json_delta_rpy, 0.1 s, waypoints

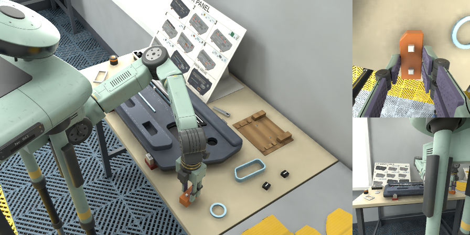R 348 -410 880, 0 0 -100, -6 -100 0, 31. Base. Camera -243 -817 1903, 57 45 -69, 62 -79 0

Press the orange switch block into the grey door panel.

{"arm": {"position": {"x": 3.4, "y": 6.7, "z": 21.8}, "rotation": {"roll": 0.0, "pitch": 0.1, "yaw": -0.4}, "grip": 0.18}, "base": {"forward": 0.4, "left": -0.3, "turn_left": 0.0}}
